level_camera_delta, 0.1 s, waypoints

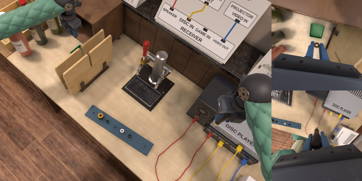R 342 681 251, 0 100 0, 99 0 -11, 26. L -268 883 770, 0 100 0, 76 1 -65, 18. Base. Camera 1073, 6 89 45, 100 -6 0

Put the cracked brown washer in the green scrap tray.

R500500500500500500474 L495576501500500500495 B500499500
